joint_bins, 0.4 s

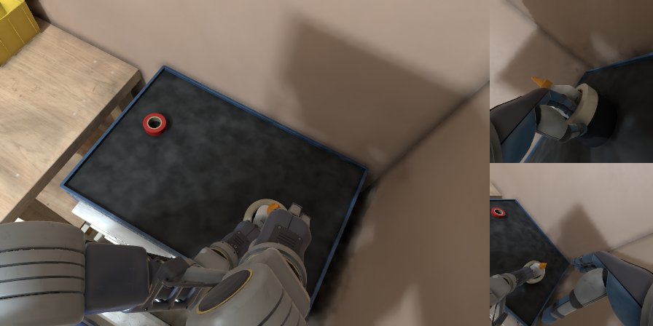R joints 10 -19 -14 112 12 53 -29, 518 -244 394, 0 0 -100, 100 0 0, 81, tips 13 -10 103, 18 89 104, 3 90 105, -11 90 102. L joints -52 36 0 125 47 -46 -18, 604 -219 68, 40 -8 -91, -88 25 -41, 17, tips 13 -23 105, 20 -53 105, 6 -53 106, -8 -36 46. Torso joints 635. Camera 404 -229 850, 41 14 -90, 48 -88 8

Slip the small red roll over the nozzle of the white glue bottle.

128 128 128 128 128 128 128 255 128 128 128 128 128 128 128 128 128 128 128 128 128 128 128 128 128 128 128 72 128 128 128 128 127 128 128 125 127 128 128 131 128
